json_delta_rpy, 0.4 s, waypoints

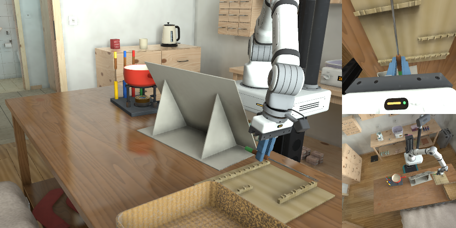R 472 389 72, -1 -20 -98, 100 -4 0, 12. Base. Camera 1126 914 449, -53 -79 -31, -83 55 1

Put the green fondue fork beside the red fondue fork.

{"arm": {"position": {"x": -33.2, "y": -9.5, "z": 117.3}, "rotation": {"roll": 6.7, "pitch": 4.8, "yaw": -17.4}, "grip": 0.00}, "base": {"forward": 0.2, "left": 0.0, "turn_left": 0.0}}
